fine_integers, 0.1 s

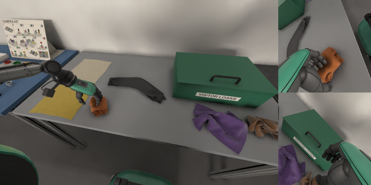R 427 -374 283, 0 0 -100, 98 21 0, 47, tips 15 16 124, 21 78 125, 4 78 125, -13 78 122, -27 80 109. L 404 335 54, -6 19 -98, -35 92 20, 47, tips 15 -18 124, 21 -81 125, 4 -80 125, -13 -77 121, -27 -79 109. Base. Head 12 40. Camera 144 17 478, 65 15 -74, 20 -98 -3
42698,-37400,28281,19688,24471,28,4665,1451,1608,12446,2099,7776,12541,416,7770,12494,-1296,7788,12195,-2745,7986,10949,40434,33455,5355,5570,-30478,-3094,4750,1462,-1800,12426,2140,-8135,12460,385,-7966,12517,-1273,-7670,12139,-2727,-7900,10948,0,0,0,2014,7004

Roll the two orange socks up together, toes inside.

42674,-37372,28307,19687,24470,30,4676,1461,1585,12446,2096,7782,12539,419,7777,12491,-1293,7800,12194,-2739,8004,10947,40464,33358,7624,5553,-30455,-3106,4708,1474,-1741,12426,2140,-7935,12560,385,-7866,12517,-1270,-7703,12138,-2721,-7935,10944,1,0,2,2012,7000
